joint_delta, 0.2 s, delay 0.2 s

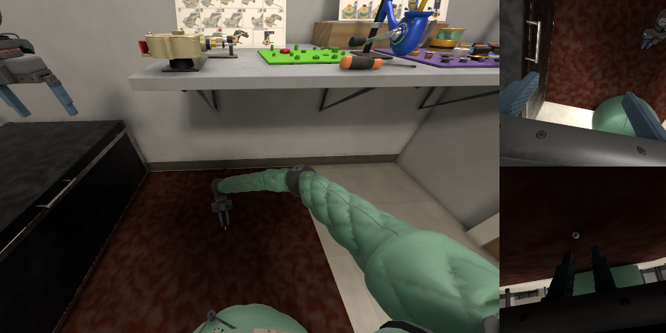R joints 65 2 -112 55 -64 93 -139, 641 95 42, -73 -13 -67, 18 -98 0, 22. L joints 127 76 -105 113 106 -106 38, 603 498 713, 0 0 -100, 0 -100 0, 110. Torso joints 133. Base. Head -4 41. Camera 131 -3 902, 75 -5 -66, -7 -100 0

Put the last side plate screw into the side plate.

R496495499491497498496500 B500500501
